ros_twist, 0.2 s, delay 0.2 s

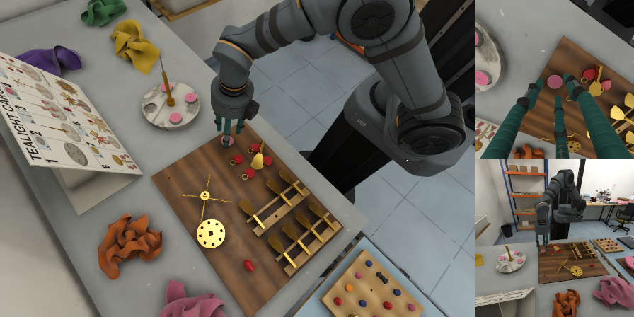R 418 -270 64, 1 -1 -100, -94 33 -1, 52. Base. Camera 703 23 700, -35 -29 -89, -75 66 8

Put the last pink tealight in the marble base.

twist: {linear: {x: 0.000, y: 0.000, z: 0.000}, angular: {x: 0.00, y: 0.00, z: 0.00}}
gripper: {position: 0.052}
cmd_vel: {linear: {x: 0.000, y: 0.000}, angular: {z: 0.00}}
